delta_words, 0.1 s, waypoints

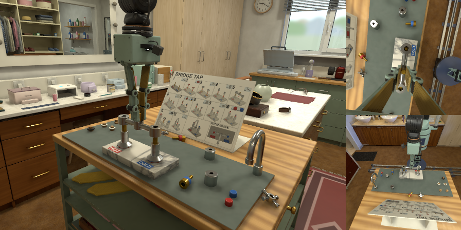R -104 219 702, 0 100 0, -63 0 -78, 15. Camera 1257, 1 30 95, 100 -4 0

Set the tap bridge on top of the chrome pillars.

R down 15 tipaway 0 close 8
